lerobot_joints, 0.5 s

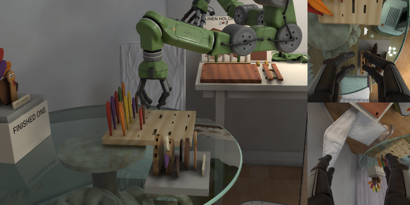R joints 44 15 66 42 104 -154 -93, 540 -439 331, 40 39 -83, -69 72 0, 126, tips 18 -74 147, 18 74 147, -18 74 147, -18 -74 147. L joints 40 -16 96 30 64 -145 32, 415 447 219, 4 -10 -99, -98 -21 -1, 18, tips 19 17 146, 18 -17 147, -18 -17 146, -18 17 146. Torso joints 721. Base. Camera -36 1633 651, 34 -88 -32, -94 -35 -3
{"right_j1.pos": 43.6, "right_j2.pos": 15.0, "right_j3.pos": 66.1, "right_j4.pos": 41.5, "right_j5.pos": 103.7, "right_j6.pos": -154.1, "right_j7.pos": -93.1, "right_grip.pos": 100, "right_thumb_x.pos": 18.4, "right_thumb_y.pos": -73.9, "right_thumb_z.pos": 146.7, "right_index_x.pos": 18.4, "right_index_y.pos": 73.7, "right_index_z.pos": 146.7, "right_middle_x.pos": -18.4, "right_middle_y.pos": 73.7, "right_middle_z.pos": 146.7, "right_ring_x.pos": -18.4, "right_ring_y.pos": -73.7, "right_ring_z.pos": 146.7, "left_j1.pos": 40.3, "left_j2.pos": -16.4, "left_j3.pos": 95.9, "left_j4.pos": 29.9, "left_j5.pos": 63.6, "left_j6.pos": -144.8, "left_j7.pos": 31.6, "left_grip.pos": 14, "left_thumb_x.pos": 18.6, "left_thumb_y.pos": 17.1, "left_thumb_z.pos": 146.3, "left_index_x.pos": 18.4, "left_index_y.pos": -17.0, "left_index_z.pos": 146.6, "left_middle_x.pos": -18.4, "left_middle_y.pos": -17.1, "left_middle_z.pos": 146.2, "left_ring_x.pos": -18.4, "left_ring_y.pos": 17.0, "left_ring_z.pos": 146.5, "t1.pos": 720.6, "forward.pos": 0.0, "left.pos": 0.0, "turn_left.pos": 0.0}

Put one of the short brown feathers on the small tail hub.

{"right_j1.pos": 43.6, "right_j2.pos": 15.0, "right_j3.pos": 66.0, "right_j4.pos": 41.5, "right_j5.pos": 103.7, "right_j6.pos": -154.1, "right_j7.pos": -93.1, "right_grip.pos": 100, "right_thumb_x.pos": 18.4, "right_thumb_y.pos": -73.8, "right_thumb_z.pos": 146.7, "right_index_x.pos": 18.4, "right_index_y.pos": 73.6, "right_index_z.pos": 146.7, "right_middle_x.pos": -18.4, "right_middle_y.pos": 73.6, "right_middle_z.pos": 146.7, "right_ring_x.pos": -18.4, "right_ring_y.pos": -73.6, "right_ring_z.pos": 146.7, "left_j1.pos": 15.7, "left_j2.pos": -20.2, "left_j3.pos": 95.1, "left_j4.pos": 34.7, "left_j5.pos": 47.4, "left_j6.pos": -139.4, "left_j7.pos": 48.0, "left_grip.pos": 15, "left_thumb_x.pos": 18.6, "left_thumb_y.pos": 17.2, "left_thumb_z.pos": 146.3, "left_index_x.pos": 18.4, "left_index_y.pos": -17.1, "left_index_z.pos": 146.6, "left_middle_x.pos": -18.4, "left_middle_y.pos": -17.2, "left_middle_z.pos": 146.1, "left_ring_x.pos": -18.4, "left_ring_y.pos": 17.1, "left_ring_z.pos": 146.4, "t1.pos": 720.7, "forward.pos": -0.1, "left.pos": -0.2, "turn_left.pos": 0.0}
